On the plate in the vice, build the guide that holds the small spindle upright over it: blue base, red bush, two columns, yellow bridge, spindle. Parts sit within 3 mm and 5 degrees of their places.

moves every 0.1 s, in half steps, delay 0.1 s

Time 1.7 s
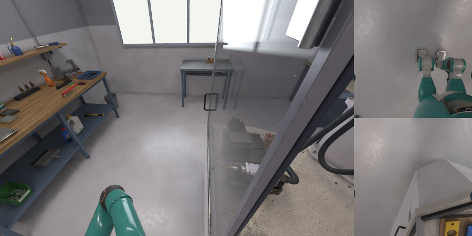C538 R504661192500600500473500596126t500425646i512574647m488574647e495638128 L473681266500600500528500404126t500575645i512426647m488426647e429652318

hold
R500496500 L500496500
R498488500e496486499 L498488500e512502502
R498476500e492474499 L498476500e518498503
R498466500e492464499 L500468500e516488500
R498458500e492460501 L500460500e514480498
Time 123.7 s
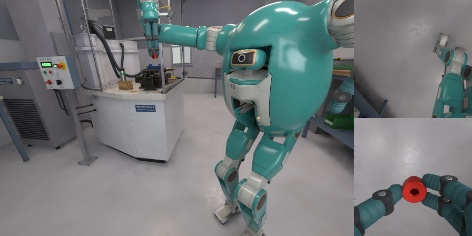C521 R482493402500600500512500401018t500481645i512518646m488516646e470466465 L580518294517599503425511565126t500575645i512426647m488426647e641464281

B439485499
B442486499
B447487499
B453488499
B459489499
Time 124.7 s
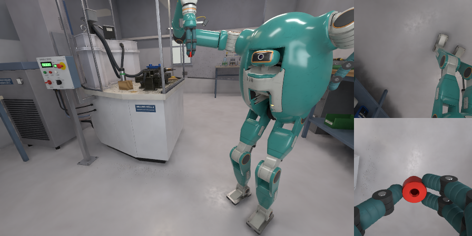C521 R516492438500600500512500401018t500481645i512518646m488516646e506466504 L613518330516599502425511565126t500575645i512426647m488426647e676464319

B498498499
B498496498
B496492496
L502498502 B493488494
B491484491
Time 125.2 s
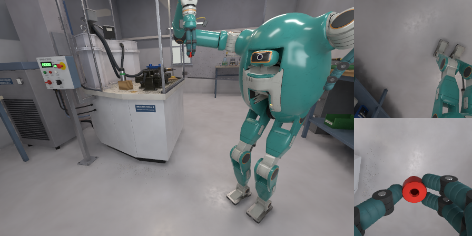C521 R516493442500600500511500401018t500481645i512518646m488516646e508466508 L612518333517599503426511566126t500575645i512426647m488426647e677464322

B489481490
B488478488
B486475487
B484472485
B483470484
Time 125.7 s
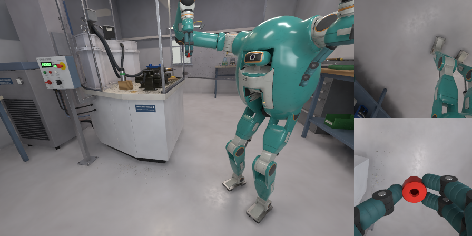C521 R515493458500600500507500400018t500481645i512518646m488516646e510466525 L607518346517599502428511569126t500575645i512426647m488426647e671464332

B482468483
B481466482
B480464480
B479463480
B478462480
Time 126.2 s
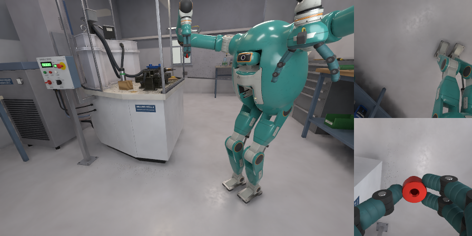C521 R515493490500600500499500400018t500481645i512518646m488516646e514466554 L598518371517599501434511574126t500575645i512426647m488426647e662464351

B478462480
B478462479
B479463480
B479463480
B480465481
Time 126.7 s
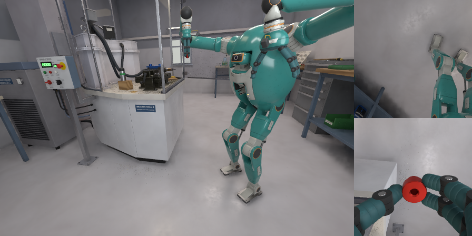C521 R517493520500600500492500400018t500481645i512518646m488516646e522466587 L592518395517599499439511578126t500575645i512426647m488426647e653464373

B481466482
B482468483
B483470484
B484472485
B486475486
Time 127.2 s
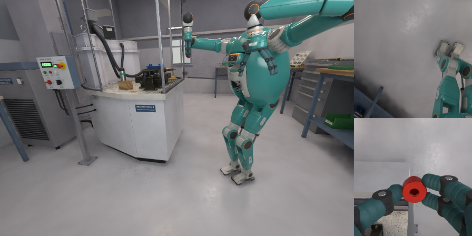C521 R522493551500600500485500401018t500481645i512518646m488516646e530466615 L587518421517599498445511583126t500575645i512426647m488426647e647464392

B488478488
Ri500493498m500496498 B490481490
B492485492
B494488493
B495492496
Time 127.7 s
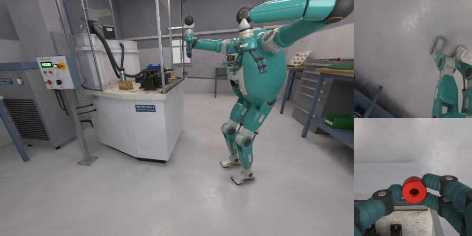C521 R525493567500600500481500402018t500481645i512518647m488516645e537466632 L585518435517599497448511585126t500575645i512426647m488426647e644464405

B497496498
B500498499
B502497500
B504494500
B506490500
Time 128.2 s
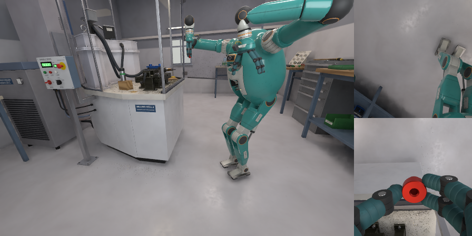C521 R526493570500600500480500402018t500481645i512518647m488516645e538466636 L585518437516599497449511585126t500575645i512426647m488426647e643464408

B508487500
B510484500
B511481500
B513478500
B515475500
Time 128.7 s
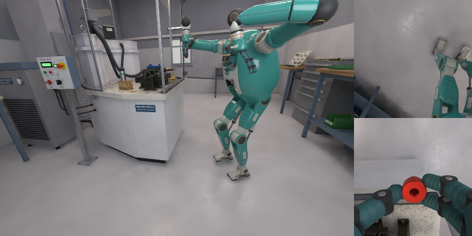C521 R519493576500600500480500402018t500481645i512518647m488516645e532466642 L579518443516599498449511585126t500575645i512426647m488426647e636464414

B516473500
B517471500
B519469501
B520467501
B521465500
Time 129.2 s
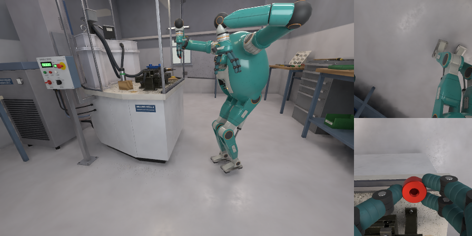C521 R507493588500600500481500402018t500481645i512518647m488516645e519466655 L566518456516599497449511585126t500575645i512426647m488426647e624464426

B522464500
B523463500
B523462500
B523461500
B523461500
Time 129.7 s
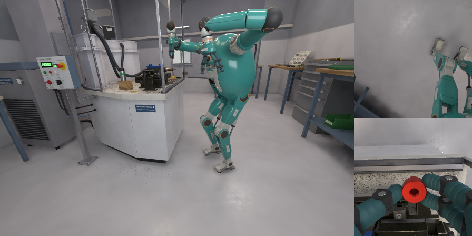C521 R490493605500600500481500402018t500481645i512518647m488516645e502466671 L549518472516599497449511585126t500575645i512426647m488426647e607464442

B524461500
B524462500
B523463501
B522463501
B522464500
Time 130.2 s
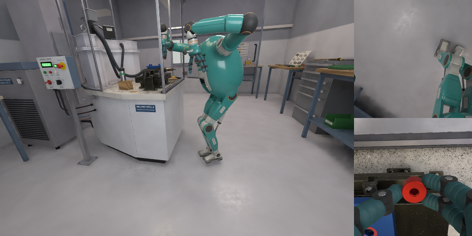C521 R470493623500600500481500402018t500481645i512518647m488516645e484466688 L530518491517599497449511585126t500575645i512426647m488426647e590464460

B521465500
B520467500
B519469500
B517471500
B516473500
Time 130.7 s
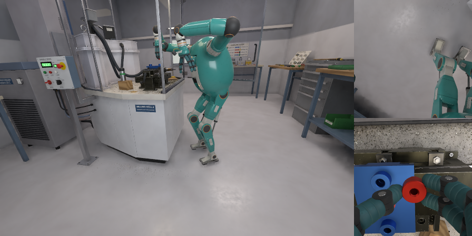C521 R455493638500600500481500402018t500481645i512518647m488516645e468466703 L515518506517599497449511585126t500575645i512426647m488426647e574464475

B515476500
Rm500497500 B513479500
B511481500
B509484500
R502498500 B508488500
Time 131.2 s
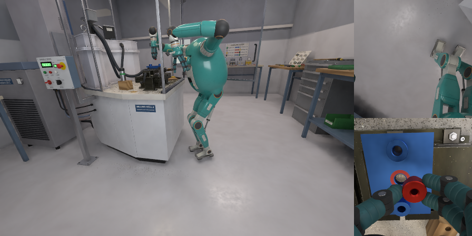C521 R445493648500600500481500402018t500481645i512518647m488516646e458466714 L504518516517599497449511585126t500575645i512426647m488426647e563464485

B506491500
B504494500
hold
hold
hold
